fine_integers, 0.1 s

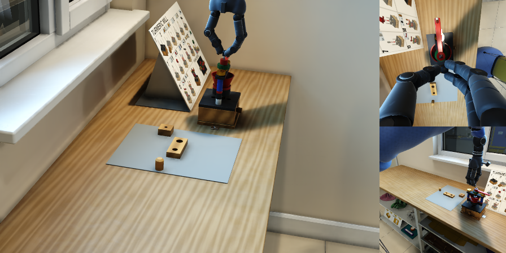R 756 -256 245, -2 0 -100, -100 0 2, 6, tips 0 -15 176, 15 13 178, -15 15 178. Base. Camera 261 1483 814, 29 -86 -42, -94 -35 6
75611,-25559,24484,22189,-22093,-215,645,0,-1504,17602,1517,1332,17797,-1517,1450,17771,0,0,0

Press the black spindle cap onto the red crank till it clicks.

76294,-27418,24814,23404,-20720,-174,0,0,-456,17182,1517,546,17440,-1517,663,17496,4,4,-1
